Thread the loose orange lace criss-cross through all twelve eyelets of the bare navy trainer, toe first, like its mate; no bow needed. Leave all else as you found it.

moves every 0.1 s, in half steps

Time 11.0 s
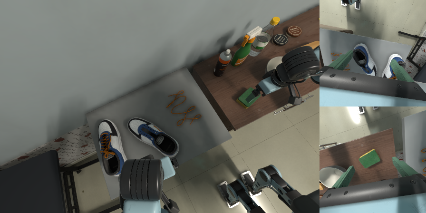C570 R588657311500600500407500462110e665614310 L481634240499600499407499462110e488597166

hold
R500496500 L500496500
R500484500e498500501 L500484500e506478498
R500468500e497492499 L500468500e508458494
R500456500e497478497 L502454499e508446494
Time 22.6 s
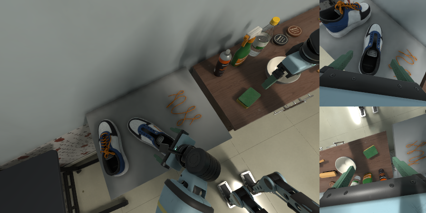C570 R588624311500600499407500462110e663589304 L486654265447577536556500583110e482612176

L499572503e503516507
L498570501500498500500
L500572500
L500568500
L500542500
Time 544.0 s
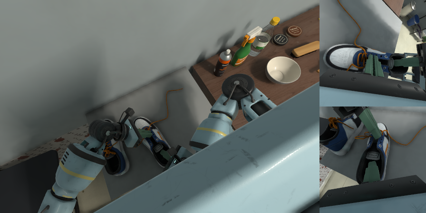C570 R484667257442572539556500583000e553626303 L470667276560580505552465422002e409616201

hold
L497502496
L497502496
hold
hold
hold
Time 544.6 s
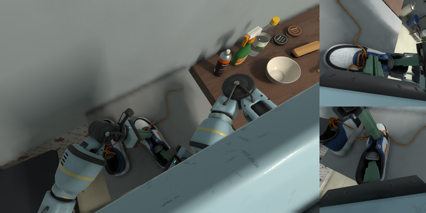C570 R483667257442572539556500583000e553626303 L469667275560580505552465422002e409616201

L498502499505498496500
L498502499508494488500
L498500499510494485500
L498500499512494486500
L498500499511494488500
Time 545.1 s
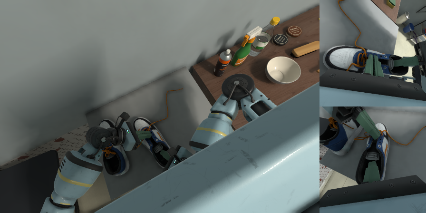C570 R483667257442572539556500583000e553626303 L469667275568572514552466422002e407620196

L497500501511492488500
hold
L497500501502498496500
hold
hold
hold
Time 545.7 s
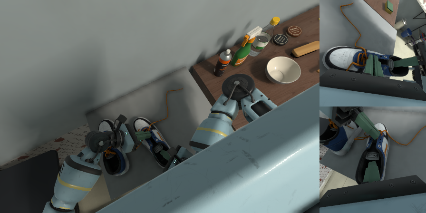C570 R483667257442572539556500583000e553626303 L469667275571568518552466422002e406623193

L498502499
hold
L498504499
hold
L500506500
hold
hold
L499508497
Le498496499
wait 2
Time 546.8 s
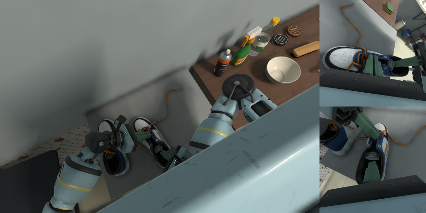C570 R483667257442572539556500583000e553626303 L469667275571568519552466422002e406622192

hold
hold
hold
hold
hold
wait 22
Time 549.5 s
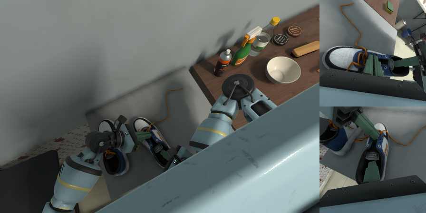C570 R483667257442572539556500583000e553626303 L469667275571568518553467422002e406622192

hold
L501502498
L501500498
hold
L502498496
hold
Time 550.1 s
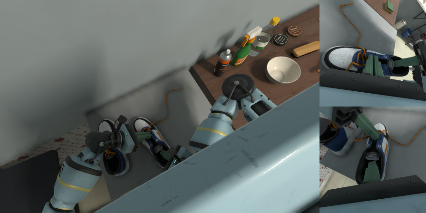C570 R483667257442572539556500583000e553626303 L469667275571568518552467422002e406622192

L502498496
L502500496
L502500496
L502500496
hold
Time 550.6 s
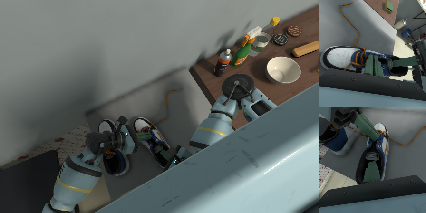C570 R483667257442572539556500583000e553626303 L470667274571568518553467422002e405622192

hold
hold
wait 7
L500500500497502505500
L501500498494504508500
L501500498492506512500
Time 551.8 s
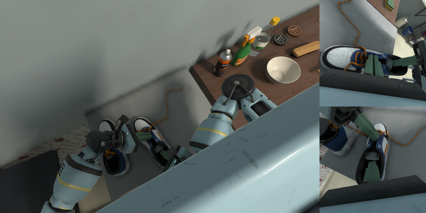C570 R483667257442572539556500583000e553626303 L470667274568571515552466422002e406621193

L500500500492504512500
L500500500493504510500
L501500498495504506500
hold
L498500499499500502500
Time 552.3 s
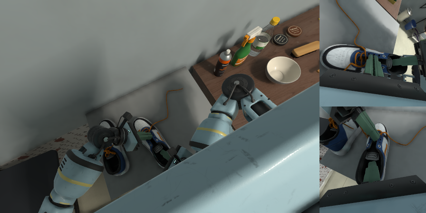C570 R483667257442572539556500583000e553626303 L470667274564576510552466422002e407618197

L498500499
hold
hold
hold
L500498500
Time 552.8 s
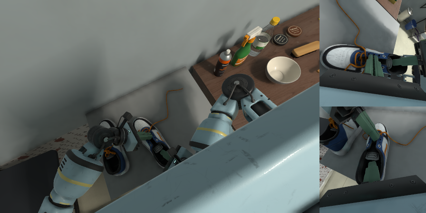C570 R483667257442572539556500583000e553626303 L470667274564577510552466422002e407617197

hold
L503498499
L504496497
L502496496
L502498496
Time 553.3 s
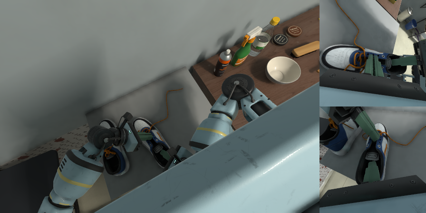C570 R483667257442572539556500583000e553626303 L470666273563577510553466422002e407617197

L502498496
L500498496
hold
L499498497
L499498497
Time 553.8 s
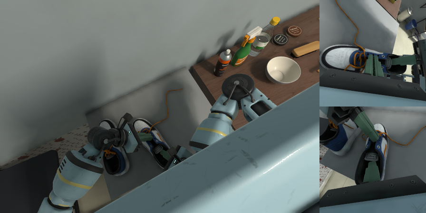C570 R483667257442572539556500583000e553626303 L470666273563577510553466422002e407617196

hold
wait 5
L500498500
R502498496
R505492489e488490501 L500500500
R506484488e481476502
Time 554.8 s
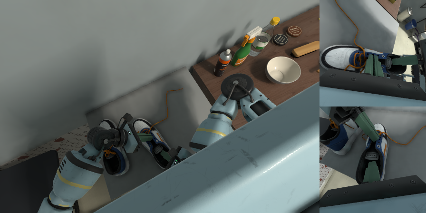C570 R484666255442572539556500583000e553625302 L470666273564577510553466422002e406617196

R505474496e484464505
R496468507e494464508
R484462519e500466509
R477464527
R481476533
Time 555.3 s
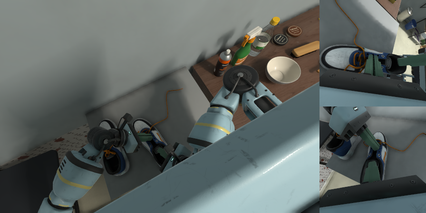C570 R481657259442572539556500583000e551616305 L470666273564577510552466422002e406617196

R485488537
R483496538
R481502533
R485512524
R493518514
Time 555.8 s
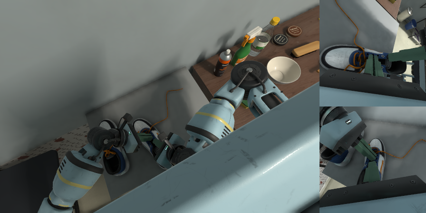C570 R477658267442572539556500583000e556614307 L470666273564577510552466422002e406617196

R499512506
hold
R500500500
hold
R499500502
R495502504 L500500500
R495502506e499492502
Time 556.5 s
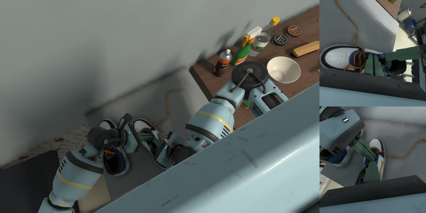C570 R476659268442572539556500583000e557615307 L470666273564577510553466422002e406617196

L500502500
R499500502
hold
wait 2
R500502500
R500504500
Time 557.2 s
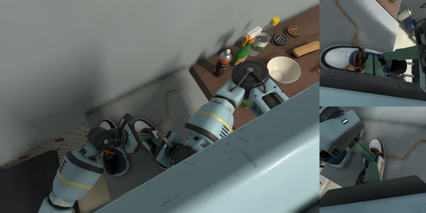C570 R476659269442572539556500583000e557614307 L470667273564577510552466422002e406617196

R500506500
hold
R500504500
R500504500
R500506500
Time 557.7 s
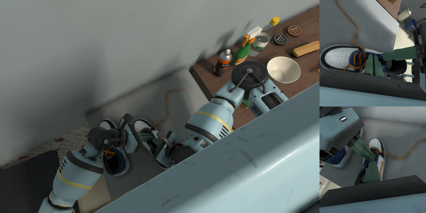C570 R476660269442572539556500583000e557615307 L470667273564577510552466422002e406617196

R500506500
hold
R500500500500500500500 L500498500
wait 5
R501502498
R501504498
R501506498
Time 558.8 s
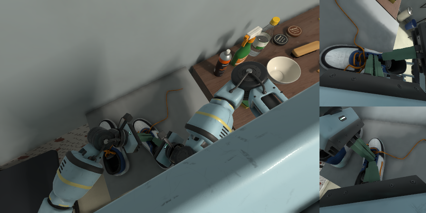C570 R476660269442571539556500583000e557615307 L470666273564577510552466422002e406617196

R501508498
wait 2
L498500499
hold
L496500498
hold
L496498498
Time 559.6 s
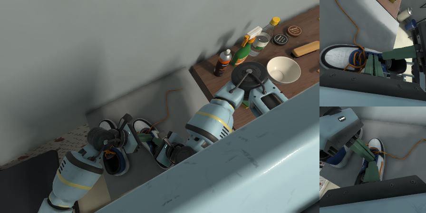C570 R476661269442571539556500583000e557616307 L470666272564577510552466422002e406617196

L496498498
hold
hold
L497498501505498496500
L496498500506496492500
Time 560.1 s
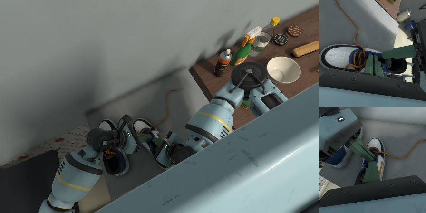C570 R476661269442571539556500583000e557616307 L470666272565575512552467422002e406618195

L496496500508494488500
L496496500509494487500
L496496500512494486500
L496496500512494486500
L496496500511494488500
